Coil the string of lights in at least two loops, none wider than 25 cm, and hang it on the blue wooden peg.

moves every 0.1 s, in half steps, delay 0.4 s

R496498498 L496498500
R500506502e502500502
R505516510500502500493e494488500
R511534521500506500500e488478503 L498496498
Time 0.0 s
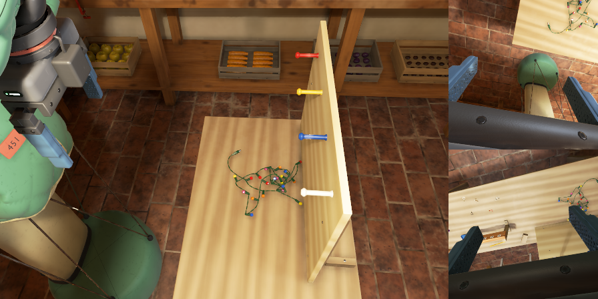C554 R449587321500600500508500600110e412589216 L498605454500600500492500400110e397549532

R520554531500510500492e494478506
R531576540500512498500e517498513
R537592548500514498493e541516519
R541604554500516500500e554526525
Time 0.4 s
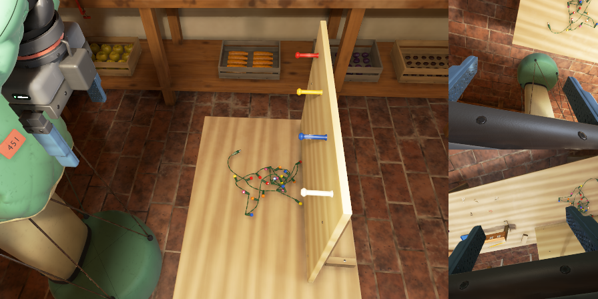C554 R451590323500600500510500599103e410586216 L498605454500600500492500400110e397549532

R544604555502516500492e558528530
R539604554502516500500e558530532
R540604556502516498493e560532536
R540604556500516498500e563532540
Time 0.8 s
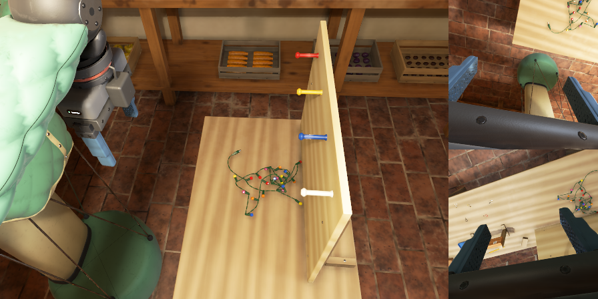C554 R459609333500600499520501598088e415586220 L498605454500600500492500400110e398549532

R540604556500516498492e565536544
R541604554502518500500e565542546
R541606554502518500492e563544546
R544608555502516498500e563544552
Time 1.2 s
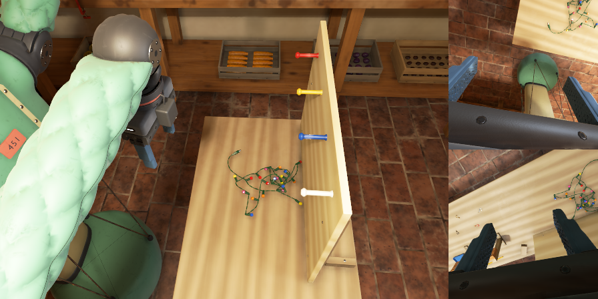C554 R468631344500600499531501595073e427592227 L498605454500600500492500400110e397549532

R544606555500516498493e563546554
R541602554500516498500e559548552
R542604556502518498492e560552558
R541602554502516498500e556554559
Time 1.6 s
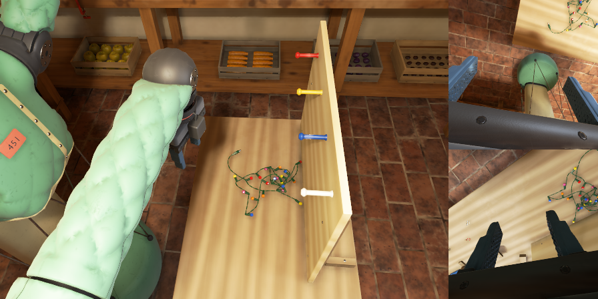C554 R477654356499600500543501591057e439599236 L498605454500600500492500400110e397549532

R541604554502516498493e554558561
R541606552500516498500e552560563
R541606552500516498496e550562567
R537606546502514498500e544566561
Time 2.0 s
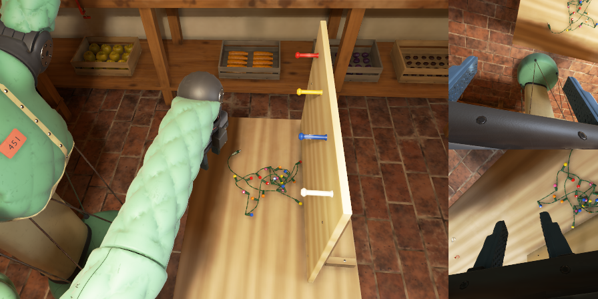C554 R486676368499600500553500585042e450608247 L498605454500600500492500400110e397549532

R528610538502512500500e535570550
R520604525502508500500e526566538
R511594515500506498500
R506572506
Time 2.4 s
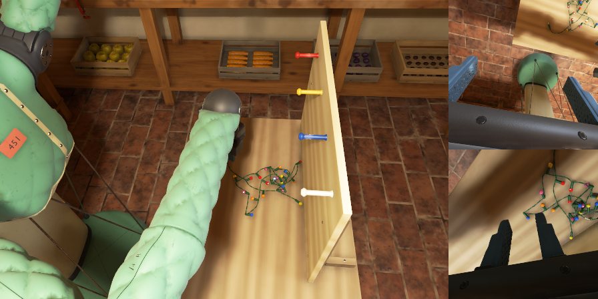C554 R495698378500600499562501579031e460619260 L498605454500600500492500400110e397549532

R500548502
R498526498
hold
R498500498
